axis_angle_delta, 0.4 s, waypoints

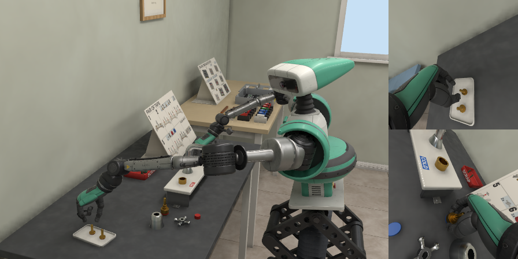R 508 -238 21, 0 0 -100, 71 71 0, 22, tips 15 27 124, 23 65 125, 7 64 125, -10 43 56, -22 42 51. L 693 453 65, 0 -1 -100, -94 -34 0, 13, tips 15 -27 125, 15 -67 126, 6 -43 74, -10 -40 66, -22 -39 60. Base. Camera -2 1510 812, 29 -90 -33, -95 -31 2

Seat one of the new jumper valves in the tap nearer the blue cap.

right position: 0.0 0.0 0.0; rotation: -0.29 0.95 0.09 0.1; gripper: 0.7; thumb: 0.1 1.4 -0.4; index: -0.1 -0.8 -0.2; middle: 0.0 -0.5 -0.2; ring: 0.0 0.0 0.0; little: 0.0 0.0 0.0
left position: -0.2 -0.7 -2.9; rotation: 0.38 0.10 0.92 0.5; gripper: 1.4; thumb: 0.0 0.0 0.0; index: 0.0 0.0 0.0; middle: 0.0 0.0 0.0; ring: 0.0 0.0 -0.1; little: 0.0 0.0 0.0
